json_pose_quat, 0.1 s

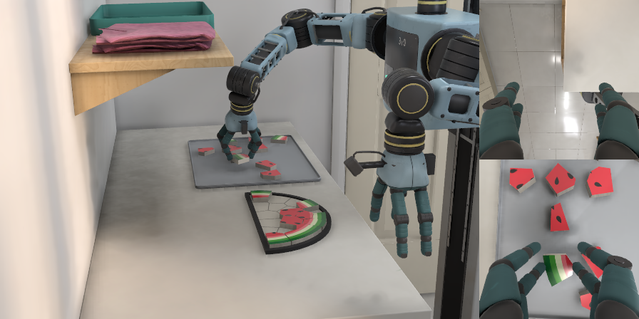R 443 -306 56, 2 -34 -94, -100 -6 0, 52, tips 19 -34 131, 19 35 131, -19 28 134, -19 -29 133. L 282 479 162, 0 0 -100, 0 -100 0, 112, tips 19 66 131, 19 -66 131, -19 -66 131, -19 66 131. Base. Camera 637 1389 602, -11 -94 -32, -99 12 -2
{"right": {"position": [0.443, -0.306, 0.056], "rotation": [0.119, 0.718, -0.674, 0.126], "gripper": 0.052, "thumb": [0.019, -0.034, 0.131], "index": [0.019, 0.035, 0.131], "middle": [-0.019, 0.028, 0.134], "ring": [-0.019, -0.029, 0.133]}, "left": {"position": [0.282, 0.479, 0.162], "rotation": [0.001, 1.000, 0.000, -0.001], "gripper": 0.112, "thumb": [0.019, 0.066, 0.131], "index": [0.019, -0.066, 0.131], "middle": [-0.019, -0.066, 0.131], "ring": [-0.019, 0.066, 0.131]}, "base": [0.000, 0.000, 0.000]}

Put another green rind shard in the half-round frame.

{"right": {"position": [0.428, -0.267, 0.071], "rotation": [0.087, 0.853, -0.492, 0.149], "gripper": 0.053, "middle": [-0.019, 0.015, 0.131], "ring": [-0.019, -0.015, 0.131]}, "left": {"position": [0.281, 0.480, 0.162], "rotation": [0.000, 1.000, 0.000, -0.001]}}
